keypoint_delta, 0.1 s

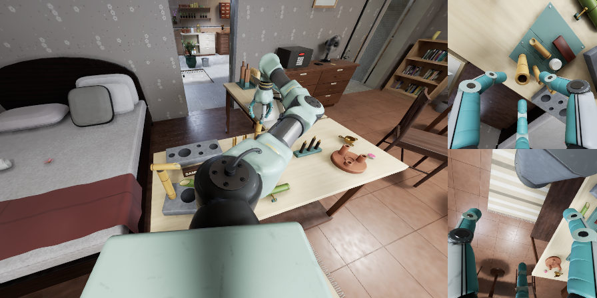R 356 190 -50, 0 100 0, -7 0 100, 142, tips 0 -82 147, 71 41 147, -71 41 147. L 185 396 678, 0 100 0, -4 0 -100, 64, tips 0 40 147, 35 -20 147, -35 -20 147. Base. Head 86 42. Camera 642, 0 67 74, 100 0 0

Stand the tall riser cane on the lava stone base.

R500500500500500500500500500 L500506499501500511500500491t500492500i492504500m507505500 B500500500
